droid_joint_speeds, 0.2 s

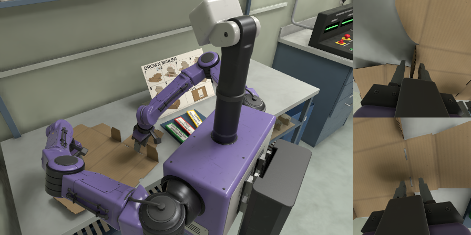R joints 104 39 57 113 -87 -68 98, 492 -127 43, 27 4 -96, 0 -100 -4, 36. L joints 91 13 65 49 -43 -86 57, 636 119 36, -3 -5 -100, 0 -100 5, 36. Torso joints 789. Base. Camera -123 469 856, 45 -65 -61, -83 -56 -1

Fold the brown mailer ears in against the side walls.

[-0.02, 0.12, -0.28, 0.92, -1.29, -0.38, 1.40, 0.62, 0.02, 0.02, -0.01, 0.04, 0.00, -0.01, 0.03, 1.00, -0.010, 0.000, 0.000, 0.00]
